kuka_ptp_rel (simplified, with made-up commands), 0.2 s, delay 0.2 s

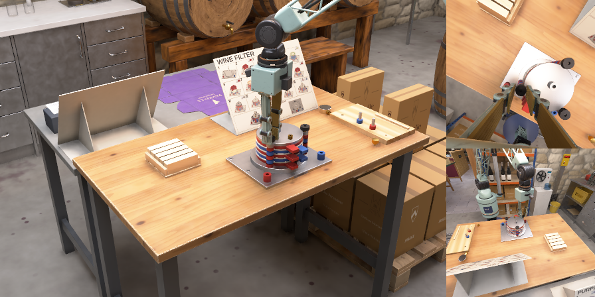R joints -31 32 96 0 51 -171, 701 396 128, 0 0 -100, 36 -93 0, 32. Torso joints 40. Camera -432 1355 899, 72 -49 -48, -57 -82 -2

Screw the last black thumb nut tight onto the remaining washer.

PTP_REL {A1 0.03, A2 0.01, A3 0.01, A4 0.01, A5 -0.02, A6 1.73}
GRIP(20.0)
